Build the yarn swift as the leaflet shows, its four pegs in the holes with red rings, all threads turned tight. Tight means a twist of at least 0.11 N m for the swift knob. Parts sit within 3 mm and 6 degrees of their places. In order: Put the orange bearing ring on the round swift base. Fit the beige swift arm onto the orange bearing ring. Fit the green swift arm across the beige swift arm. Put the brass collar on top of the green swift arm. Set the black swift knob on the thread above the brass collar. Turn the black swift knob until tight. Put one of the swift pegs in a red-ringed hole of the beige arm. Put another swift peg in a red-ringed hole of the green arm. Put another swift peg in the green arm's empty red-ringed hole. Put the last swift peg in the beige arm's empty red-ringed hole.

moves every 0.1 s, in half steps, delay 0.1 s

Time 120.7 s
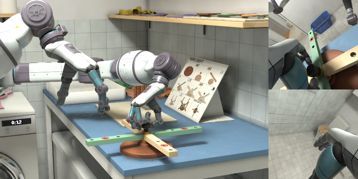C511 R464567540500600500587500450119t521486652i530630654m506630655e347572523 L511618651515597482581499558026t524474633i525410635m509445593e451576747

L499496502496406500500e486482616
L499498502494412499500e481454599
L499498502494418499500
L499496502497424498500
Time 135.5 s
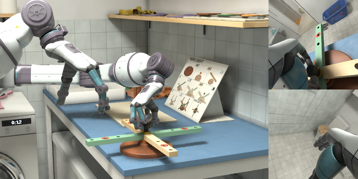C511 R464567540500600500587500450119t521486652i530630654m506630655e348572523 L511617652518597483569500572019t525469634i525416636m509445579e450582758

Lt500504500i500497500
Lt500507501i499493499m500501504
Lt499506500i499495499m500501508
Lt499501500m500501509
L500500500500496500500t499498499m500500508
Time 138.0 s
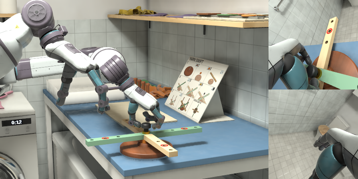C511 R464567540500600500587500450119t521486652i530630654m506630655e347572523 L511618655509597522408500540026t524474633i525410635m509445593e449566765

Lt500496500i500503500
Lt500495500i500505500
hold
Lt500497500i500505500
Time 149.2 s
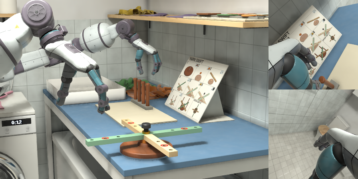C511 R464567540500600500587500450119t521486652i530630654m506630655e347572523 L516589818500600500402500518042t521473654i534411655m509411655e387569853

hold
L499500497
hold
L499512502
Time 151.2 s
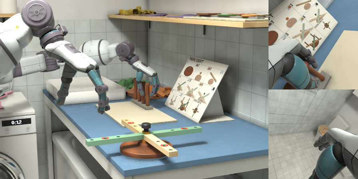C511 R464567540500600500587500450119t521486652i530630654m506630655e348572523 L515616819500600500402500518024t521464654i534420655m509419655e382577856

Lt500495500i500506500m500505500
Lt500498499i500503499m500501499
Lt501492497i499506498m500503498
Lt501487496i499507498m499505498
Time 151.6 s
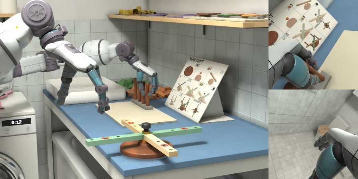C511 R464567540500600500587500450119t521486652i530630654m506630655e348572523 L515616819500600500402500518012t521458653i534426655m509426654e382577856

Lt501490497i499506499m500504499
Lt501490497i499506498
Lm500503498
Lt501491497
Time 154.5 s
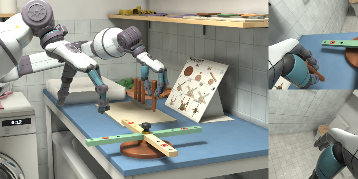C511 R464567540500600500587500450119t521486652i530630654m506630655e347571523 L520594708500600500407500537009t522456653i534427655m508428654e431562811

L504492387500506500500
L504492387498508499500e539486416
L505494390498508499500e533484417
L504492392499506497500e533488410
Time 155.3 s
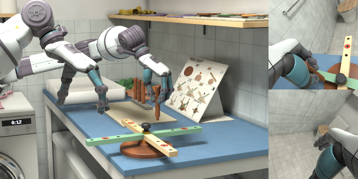C511 R464568540500600500587500450119t521486652i530630654m506630655e348573523 L521592661499600501412499547009t522456653i534427655m508428654e446558774

L502498391501504498500e513494395
L506488388499504497500e507488394
L505498390e506494393
L506502395498502499500e500496398
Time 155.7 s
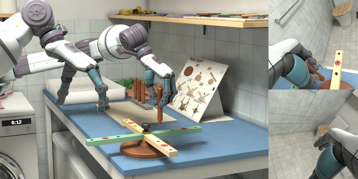C511 R463567540500600500587500450119t521486652i530630654m506630655e347571523 L522589637500600501413499550009t522456653i534427655m508428654e448555751

L504512406
L504524434499502497500
L501534468
L503530492
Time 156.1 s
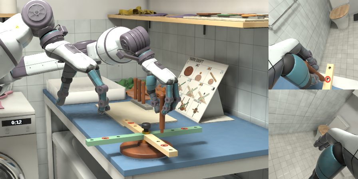C511 R464567540500600500587500450119t521486652i530630654m506630655e347572523 L523591618499600501414499551009t522456653i534427655m508428654e448556732

L502516501
hold
hold
Lt501492498i498506498
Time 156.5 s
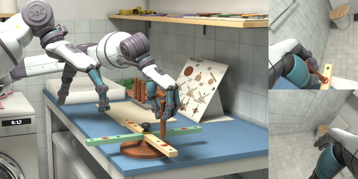C511 R464567540500600500587500450119t521486652i530630654m506630655e347572523 L523595617500600500414500551009t522456653i534427655m508428654e448558731

L500502500
L500508500
L500510500
L498510499
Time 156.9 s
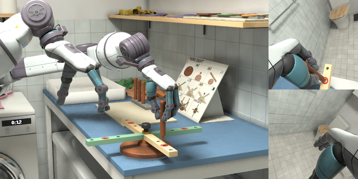C511 R464567540500600500587500450119t521486652i530630654m506630655e347572523 L523596616501600500414500551009t521456653i534427655m508428654e448559732

L499510497
L499510497
L501510498
L504510500
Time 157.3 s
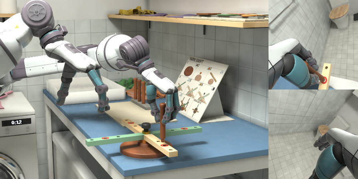C511 R464567540500600500587500450119t521486652i530630654m506630655e347572523 L523598616500600500414500551009t521456653i534427655m508428654e448560731

L506510501
L504510500
L504510500
L504510500
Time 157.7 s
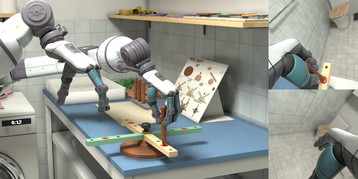C511 R464567540500600500587500450119t521486652i530630654m506630655e347572523 L524600616500600500414500551009t521456653i534427655m508428654e448561731

L504510500
L503510499
L500510500
L498510499e501494498
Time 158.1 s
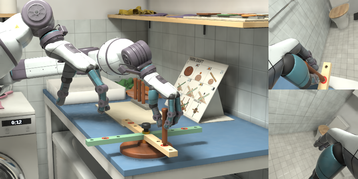C511 R464567540500600500587500450119t521486652i530630654m506630655e347572523 L524602616500600500414500551009t521456653i534427655m508428654e449563731

L500510500e501496498
L499510502
L499510502
L500504500
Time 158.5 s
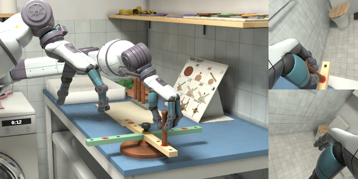C511 R464567540500600500587500450119t521486652i530630654m506630655e347572523 L524605616500600500414500551009t521456653i534427655m508428654e449563732

hold
hold
Lt500496499i499503499m500501499
Lt501500500i500501500m500501500
Lt500501500i500499500m500499500
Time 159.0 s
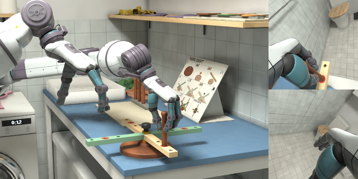C511 R464567540500600500587500450119t521486652i530630654m506630655e347572523 L524605616500600500414500551009t521457653i533426655m508428654e449563732

hold
Lt500501500i500499500m500498500
Lt500501500i500499500m500498500
Lt500505500i500495500m500494500
Lt500508500i500492500m500491501
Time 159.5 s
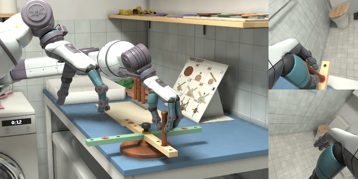C511 R464567540500600500587500450119t521486652i530630654m506630655e347572523 L524605616501600500414500551014t521459653i534425655m508425654e449563732

Lt500510500i500490500m500489501
Lt500510500i500490500m501490501
Lt500507500m501494500
hold
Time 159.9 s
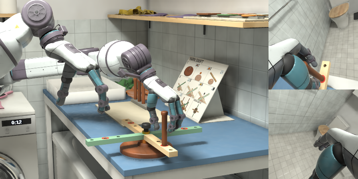C511 R464567540500600500587500450119t521486652i530630654m506630655e347572523 L524605616501600500414500551035t521469653i534414655m509413655e449563732

hold
hold
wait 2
L500482500
L500460500
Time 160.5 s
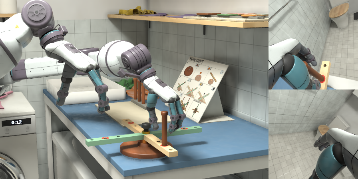C511 R464567540500600500587500450119t521486652i530630654m506630655e347572523 L524605616500600500414500551042t521473653i534411655m509411655e449563732

L499432502
Re500502500 L497418505e489450491
L496408521e489436510
L495414546502498501500e490444534
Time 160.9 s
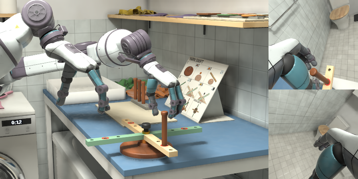C511 R464567540500600500587500450119t521486652i530630654m506630655e347572523 L524593617500600500414500551042t521473653i534411655m509411655e447557731

L493440578e498470572
L496472601e502490598
L496494613499498502500e502500610
L494502612499496502500e496504613
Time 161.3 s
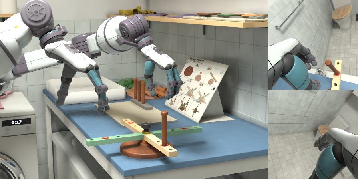C511 R464567540500600500587500450119t521486652i530630654m506630655e347572523 L523579634501600500413500550042t521473653i534411655m509411655e447549744

L492504611e492504608
L492504611502496501500
L491504612501494503500
L491506612501494503500e479510598
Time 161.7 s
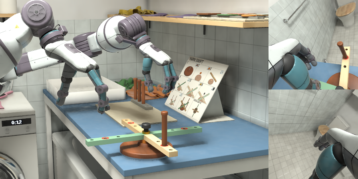C511 R464567540500600500587500450119t521486652i530630654m506630655e347572523 L521580658501600500412501547042t521473653i534411655m509411655e445549767

L493506613501494503500e474506595
L493504613501494503500e472508591
L493506613501494503500e467510590
L492502611502494501500
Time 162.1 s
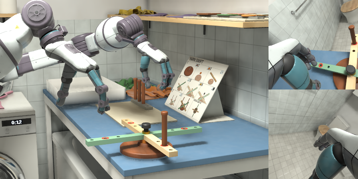C511 R464567540500600500587500450119t521486652i530630654m506630655e348572523 L520581681500600500410500543042t521473653i534411655m509411655e440552788

L491506612502492501500
L492502611500492500500
L494504612501494503500e457510577
L492504611501494503500e456506571
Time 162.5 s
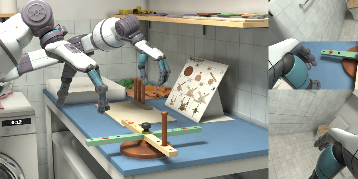C511 R464567540500600500587500450119t521486652i530630654m506630655e348572523 L518581705501600500408501539042t521473653i534411655m509411655e433555806

L492502611502494501500e451506571
L492504611500494500500
L492502611500494500500
L492502611501492503500e449510560
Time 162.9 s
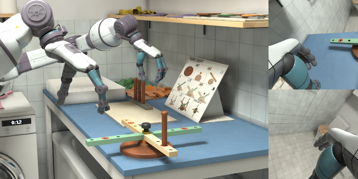C511 R464567540500600500587500450119t521486652i530630654m506630655e347572523 L517582729501600500406501535042t521473653i534411655m509411655e422557822

L492502611501492503500e449510555
L492502611502494501500e448512553
L491504612502494501500e447516552
L492502611500494500500e447512547
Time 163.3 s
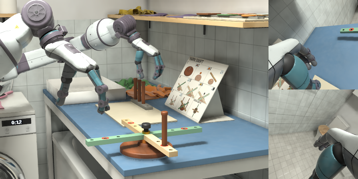C511 R464567540500600500587500450119t521486652i530630654m506630655e347572523 L515583752500600500405500530042t521473653i534411655m509411655e411560834

L492502611500494500500e446510544
L492504611500494500500e449514541
L492502611500492500500e452512536
L492504611502492501500e454512532
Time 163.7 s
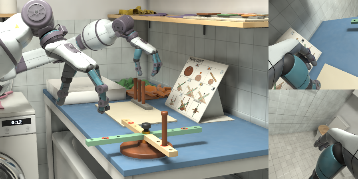C511 R464567540500600500587500450119t521486652i530630654m506630655e347572523 L514583776500600500403500526042t521473653i534411655m509411655e400563844

L492504611502494501500e453508530
L492504611500494500500
L493502613
L492502611502496501500
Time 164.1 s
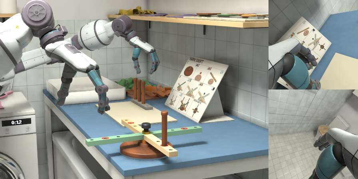C511 R464567540500600500587500450119t521486652i530630654m506630655e347572523 L512584800500600500402500521042t521473653i534411655m509411655e390565851

L492502611e463506517
L492504608500498500500e466502517
L492510599500498500500
L494516586
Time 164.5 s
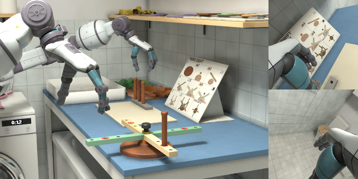C511 R464567540500600500587500450119t521486652i530630654m506630655e347572523 L510585823500600500402500519042t521473653i534411655m509411655e382567855

L496526556
L499530528500498500500
L502522508
hold
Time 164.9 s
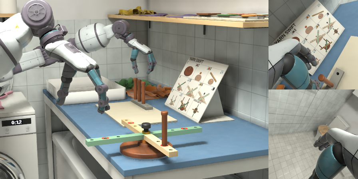C511 R464567540500600500587500450119t521486652i530630654m506630655e347572523 L510590833500600500402500518042t521473653i534411655m509411655e379570857

hold
hold
L498518499
L498540499
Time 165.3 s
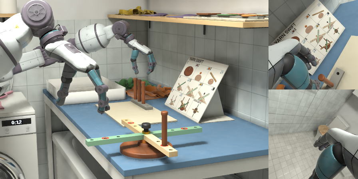C511 R464567540500600500587500450119t521486652i530630654m506630655e347572523 L510590833500600500402500518042t521473653i534411655m509411655e379570857

L499566502
L502580501e483514508
L500586500
L500576500
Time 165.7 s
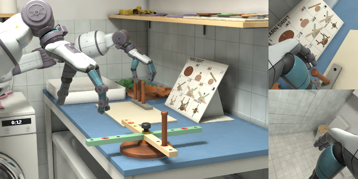C511 R464567540500600500587500450119t521486652i530630654m506630655e348572523 L510605833500600500402500518042t521473653i534411655m509411655e376573858

L500560500
L500540500
L500520500
hold
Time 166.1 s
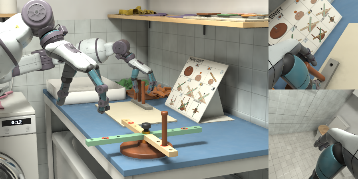C511 R464567540500600500587500450119t521486652i530630654m506630655e348572523 L510616833500600500402500518042t521473653i534411655m509411655e374576859

hold
hold
Lt500495500i500505500m500504500
Lt500491500i500508500m500507500
Lt500489500i500510500m500510500
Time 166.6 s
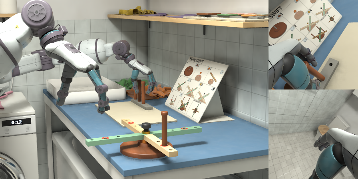C511 R464567540500600500587500450119t521486652i530630654m506630655e348572523 L510616833500600500402500518037t521470653i534413655m509413655e374576859

Lt500489500i500510500m500511500
Lt500494500m500507500
Lt500496500i500507500m500505500
Lt500498499i500503499m500502499
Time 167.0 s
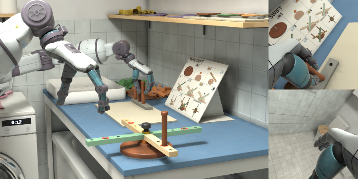C511 R464567540500600500587500450119t521486652i530630654m506630655e348572523 L510616833500600500402500518014t521459654i534424655m509425655e374576859

Lt501488496i499507497m499506497
Lt502484495i498508497m499507497
Lt502486496
hold
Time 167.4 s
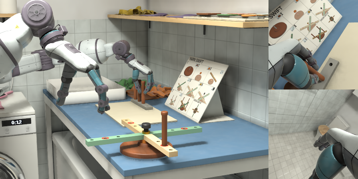C511 R464567540500600500587500450119t521486652i530630654m506630655e348572523 L510616833500600500402500518008t521456652i534427654m509428653e374576859

hold
L498482499t501489497
L499460497t501490497i499507498m500504499
L504438482
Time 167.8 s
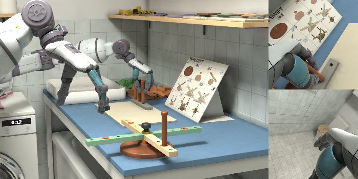C511 R464567540500600500587500450119t521486652i530630654m506630655e348572523 L510614833500600500402500518008t521456653i533427655m509428653e374576859

L508432460502500501500t501491497m500503499
L516442430e533476485
L520464407t501492498i499506498e543478480
L525480393t501493498i499505498m500502499e547486477
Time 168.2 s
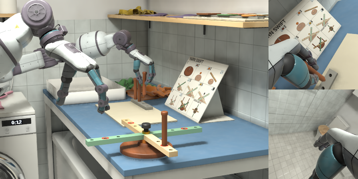C511 R464567540500600500587500450119t521486652i530630654m506630655e348572523 L511602825500600500402500518008t521456653i534427655m509428654e379573857

L526490391t501492498m500503499e548490476
L524492390t501490497i499506498m500503498e553492472
L526488391t501489497i499507498m500504498e555490468
L524490390t501490497i499506498e557488465
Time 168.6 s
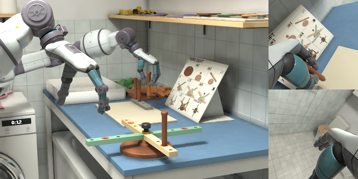C511 R464567540500600500587500450119t521486652i530630654m506630655e348572523 L517599799499600501402499518008t521456653i534427654m509428654e389570852

L524490390t501491497m500503499e557486462
L524490390t501492498e555490461
L524490390499502497500e558486456
L524492390e557488453
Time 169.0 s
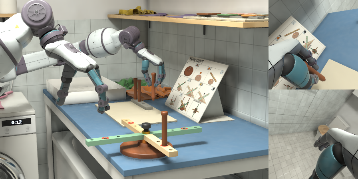C511 R464567540500600500587500450119t521486652i530630654m506630655e348572523 L522597776499600501402499518009t521457653i534427654m509428654e402567844

L526488391e558484449
L524492390i499505499e562488442
L524490390e559484440
L524490390e560484434
